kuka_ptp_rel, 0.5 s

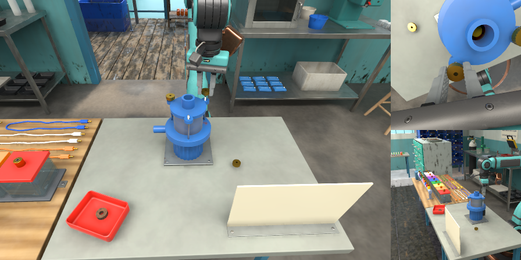R joints -1 -29 118 0 91 -166, 356 2 236, 0 0 -100, -23 -97 0, 24. Camera 927 -60 582, -75 4 -66, 4 100 2

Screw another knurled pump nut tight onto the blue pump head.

PTP_REL {A1 0.07, A2 -0.07, A3 0.75, A4 0.00, A5 -0.68, A6 -0.07}
GRIP(15.1)
